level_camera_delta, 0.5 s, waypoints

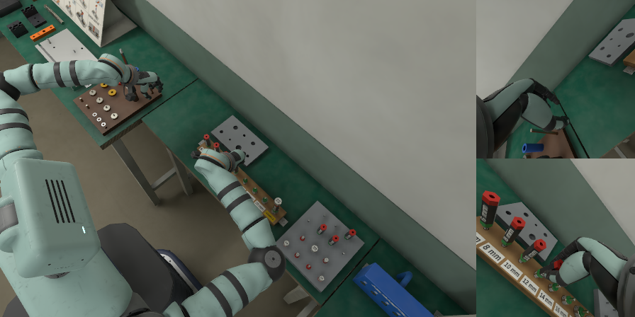R -12 956 459, 0 100 2, 73 -1 69, 4, tips 13 27 104, 13 50 106, 5 38 52. L -287 883 699, 0 100 0, -73 0 -68, 17, tips 13 -19 104, 13 -60 106, 5 -37 62. Base. Camera 1836, 0 89 45, 100 0 0

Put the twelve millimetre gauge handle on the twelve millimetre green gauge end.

R501494501499500500496t503524490i504476489m500500500 L502501502500500500501t500500500i500501500m500500500 B500500500
